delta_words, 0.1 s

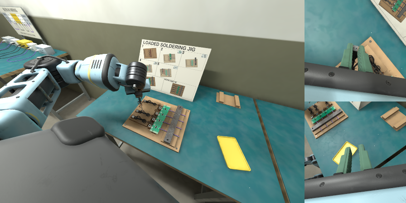R 441 232 141, -48 65 59, 78 0 63, 17. L -78 365 424, -11 85 52, 98 0 22, 13. Base. Head 36 45. Camera 450, 0 71 70, 100 0 0

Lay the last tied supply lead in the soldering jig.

R right 0 L right 4 down 1 near 7 ccw 10 close 13 B500500500
